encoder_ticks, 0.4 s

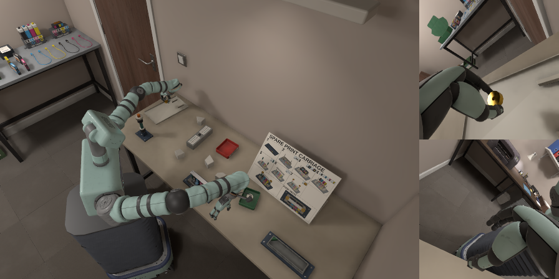R joints 119 50 -127 61 -98 140 -53, 522 -308 181, 0 0 -100, -95 -30 0, 63, tips 13 2 105, 18 77 106, 3 77 105. L joints 88 79 -115 46 -117 106 -90, 425 687 73, 0 0 -100, 78 -63 0, 12, tips 13 -22 104, 13 -57 105, 6 -37 56. Torso joints 226. Base. Camera 328 -839 1314, 18 65 -74, 96 -28 -1
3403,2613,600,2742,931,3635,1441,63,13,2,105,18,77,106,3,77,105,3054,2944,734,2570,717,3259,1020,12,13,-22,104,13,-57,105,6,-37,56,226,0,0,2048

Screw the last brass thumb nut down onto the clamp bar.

3403,2613,600,2742,931,3636,1441,63,13,1,105,18,77,105,3,77,105,3221,2952,654,2652,667,3557,1120,0,14,-33,102,14,-48,103,6,-37,54,226,0,0,2048
